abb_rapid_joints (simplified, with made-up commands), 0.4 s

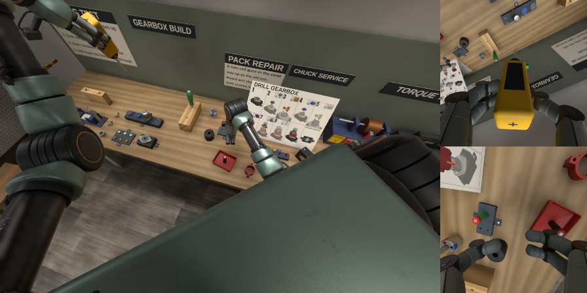R joints 9 6 96 5 -96 -153, 498 -275 129, 14 -2 -99, -88 45 -13, 32, tips 0 -25 130, 12 24 131, -12 24 131. L joints 68 -11 74 16 -108 -143, 703 54 584, 47 -41 -78, 86 39 32, 36, tips 0 27 145, 12 -26 146, -12 -26 146. Torso joints 935. Base. Camera 115 -30 819, 44 -22 -87, -45 -89 0
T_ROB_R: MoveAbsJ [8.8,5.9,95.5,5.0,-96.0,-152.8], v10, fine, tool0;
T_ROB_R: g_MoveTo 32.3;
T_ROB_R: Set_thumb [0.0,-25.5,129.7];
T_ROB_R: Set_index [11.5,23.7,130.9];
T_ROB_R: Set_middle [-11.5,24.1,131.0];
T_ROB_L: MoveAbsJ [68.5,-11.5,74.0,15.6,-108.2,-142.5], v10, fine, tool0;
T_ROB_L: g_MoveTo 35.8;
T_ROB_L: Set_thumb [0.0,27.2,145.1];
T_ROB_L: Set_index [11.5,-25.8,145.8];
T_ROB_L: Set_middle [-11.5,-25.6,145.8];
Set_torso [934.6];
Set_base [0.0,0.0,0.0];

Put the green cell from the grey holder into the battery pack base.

T_ROB_R: MoveAbsJ [10.4,12.1,92.4,8.7,-83.0,-150.3], v200, fine, tool0;
T_ROB_R: g_MoveTo 32.6;
T_ROB_R: Set_thumb [0.0,-25.6,129.7];
T_ROB_R: Set_index [11.5,23.6,131.0];
T_ROB_R: Set_middle [-11.5,24.2,130.9];
T_ROB_L: MoveAbsJ [68.5,-11.5,74.4,15.6,-108.4,-142.5], v10, fine, tool0;
T_ROB_L: g_MoveTo 20.9;
T_ROB_L: Set_thumb [0.0,0.2,134.1];
T_ROB_L: Set_index [11.5,-4.8,139.0];
T_ROB_L: Set_middle [-11.5,-5.2,139.4];
